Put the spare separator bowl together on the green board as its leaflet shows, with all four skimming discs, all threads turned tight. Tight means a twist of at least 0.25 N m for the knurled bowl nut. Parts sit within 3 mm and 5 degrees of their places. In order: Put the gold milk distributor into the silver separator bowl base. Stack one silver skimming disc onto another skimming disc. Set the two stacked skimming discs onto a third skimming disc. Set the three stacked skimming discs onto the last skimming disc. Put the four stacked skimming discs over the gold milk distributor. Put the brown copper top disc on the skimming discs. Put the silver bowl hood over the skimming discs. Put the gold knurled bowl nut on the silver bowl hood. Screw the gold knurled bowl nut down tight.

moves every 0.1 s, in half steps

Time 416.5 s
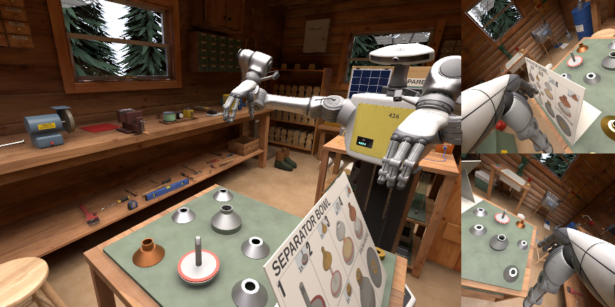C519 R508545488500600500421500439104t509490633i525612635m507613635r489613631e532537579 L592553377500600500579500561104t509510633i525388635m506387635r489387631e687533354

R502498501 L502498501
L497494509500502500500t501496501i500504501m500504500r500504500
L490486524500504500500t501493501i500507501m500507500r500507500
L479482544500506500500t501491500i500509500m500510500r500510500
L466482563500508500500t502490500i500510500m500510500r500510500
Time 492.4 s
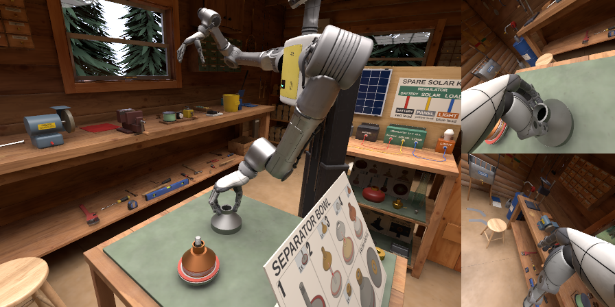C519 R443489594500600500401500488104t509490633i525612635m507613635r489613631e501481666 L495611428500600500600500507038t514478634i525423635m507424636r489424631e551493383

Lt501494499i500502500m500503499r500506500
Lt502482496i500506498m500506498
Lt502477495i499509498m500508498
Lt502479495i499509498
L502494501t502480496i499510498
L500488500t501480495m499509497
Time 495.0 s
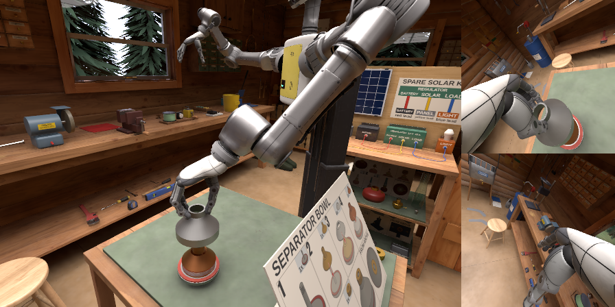C519 R443489594500600500401500488104t509490633i525612635m507613635r489613631e501481666 L477579377500600500600500508034t514474634i525424635m506425636r489429631e569472381

Lt501473492
L505504504497500501500t501473492
L505514504495500503500t501473492
L504528506t501473492
L503536503t501473492
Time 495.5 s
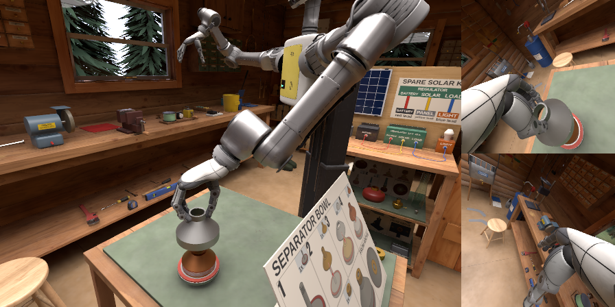C519 R443489594500600500401500488104t509490633i525612635m507613635r489613631e501481666 L478583377499600498600501508034t514474634i525424635m506425636r489429631e569476380

L503542503t501473492
L504542501t500473492
L504542501t500473492
L502540501t500473492
L501540503t500473492
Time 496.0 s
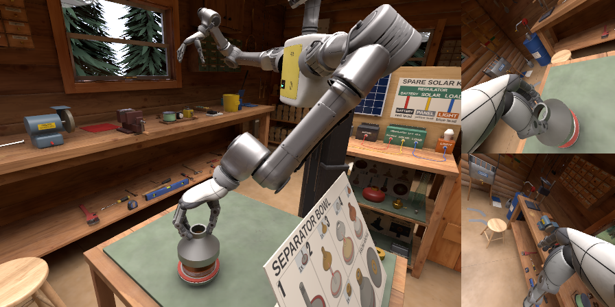C519 R443489594500600500401500488104t509490633i525612635m507613635r489613631e501481666 L478595377499600498600501508034t514475634i525424635m506425636r489429631e568487380

L503538503t500473492
L503524503t500473492
L503512503t500473492
L501504503t500473492
L503506503t500473492
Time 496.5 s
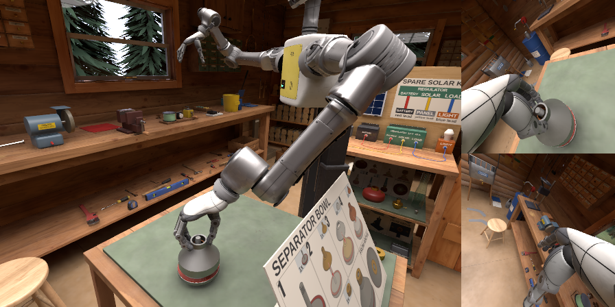C519 R443489594500600500401500488104t509490633i525612635m507613635r489613631e501481666 L478603377499600498600501508034t514475634i525424635m506425636r489429631e568495380

L501502503t500473492
L500500500t500473492
L502502501t500473492
L504506501t499480494i499512497m500508497
L504504501t500493499i500504499m500503499
